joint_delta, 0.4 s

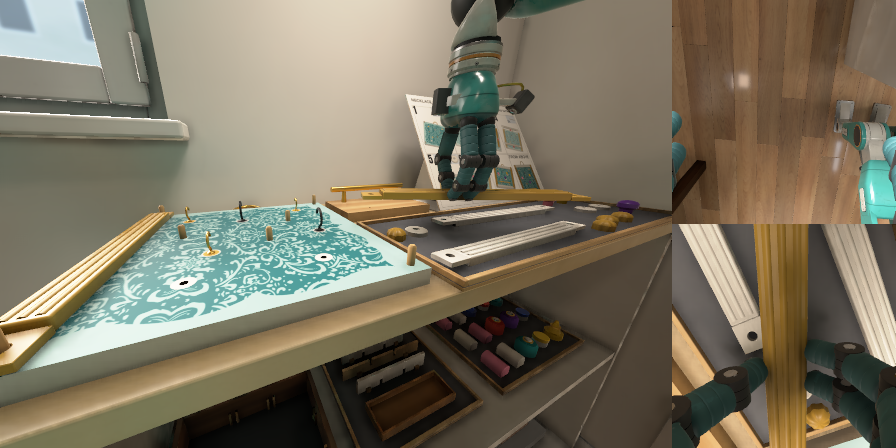R joints 120 102 -88 123 -78 83 68, 424 -336 875, 1 -1 -100, -93 36 -1, 22, tips 0 -19 145, 12 21 146, -12 20 146. L joints 97 124 -53 131 -65 93 -52, 330 396 954, -2 8 -100, 2 -100 -8, 126, tips 0 75 145, 12 -74 147, -12 -74 147. Torso joints 357. Base. Head -23 17. Camera 178 -36 923, 88 -37 -30, -39 -92 0

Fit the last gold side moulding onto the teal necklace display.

R539420478466508498718486t500519492i500483494m500484495 L500501500500500499500499 B500500500 E501500
